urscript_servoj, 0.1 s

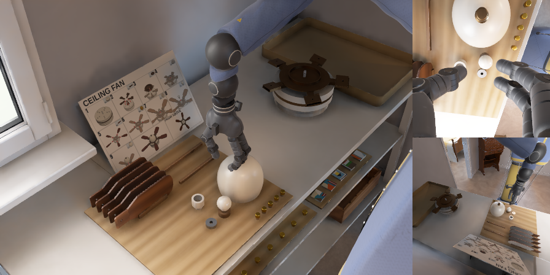R joints 100 27 -113 114 -70 2 -12, 658 -72 1018, -2 0 -100, -99 -12 2, 43, tips 0 -34 176, 15 32 178, -15 32 178. Torso joints 847. Base. Camera -21 677 1996, 53 -53 -66, -72 -69 -3
servoj([1.7495, 0.4729, -1.9808, 1.9861, -1.2147, 0.0269, -0.2079])
rq_move(182)
set_thumb([0.000, -0.034, 0.176])
set_index([0.015, 0.032, 0.178])
set_middle([-0.015, 0.032, 0.178])
set_torso([0.847])
set_base([0.000, 0.000, 0.0000])

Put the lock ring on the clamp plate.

servoj([1.7131, 0.3792, -1.9826, 1.9588, -1.1965, 0.0015, -0.2454])
rq_move(181)
set_thumb([0.000, -0.034, 0.177])
set_torso([0.844])
